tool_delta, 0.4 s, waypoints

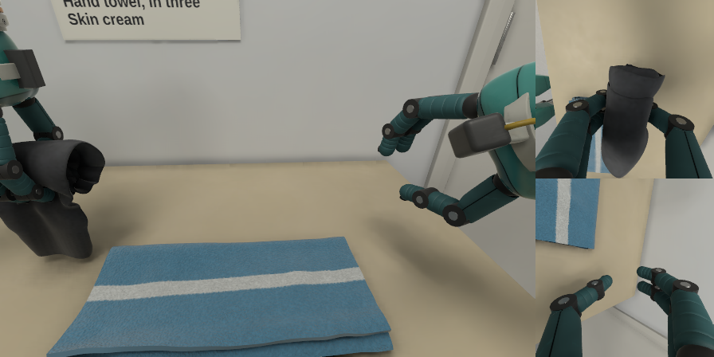R 147 123 249, -30 60 74, -23 -80 56, 34, tips 0 -26 146, 12 25 146, -12 25 146. L -249 142 245, -1 100 0, -14 0 99, 11, tips 0 19 144, 12 -9 146, -12 -10 146. Base. Head -3 29. Camera 1056, 0 48 88, 100 0 0

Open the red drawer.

R500500500500500500499t500500500i500500500m500500500 L471471495500500510489t500490496i500508497m500509496 B500500500 E500500
